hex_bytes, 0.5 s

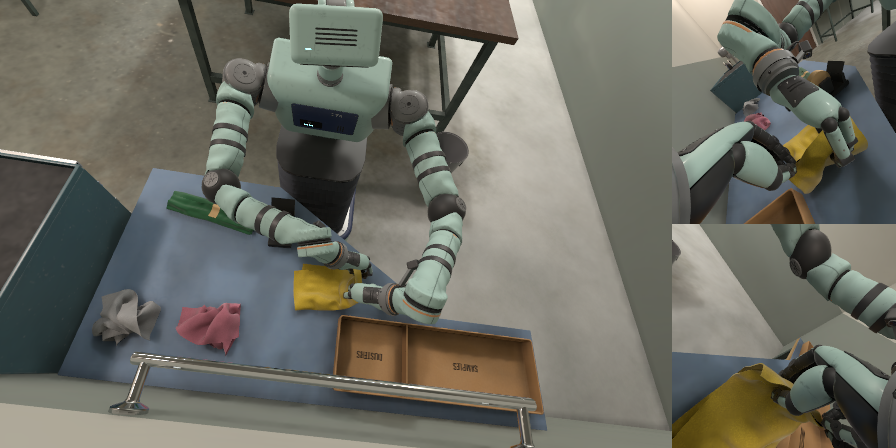R 144 769 232, 14 98 -14, 99 -14 -4, 0, tips 13 36 102, 18 47 105, 4 48 104. L 140 735 170, 2 98 18, 100 0 -8, 0, tips 14 -37 102, 17 -44 103, 3 -46 104. Base. Camera 875, 10 90 43, 99 -11 0

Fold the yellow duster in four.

8117F689C800800800FFF8008008008008008008008008007DD80A898800800800FFF800800800800800800800800800800800800
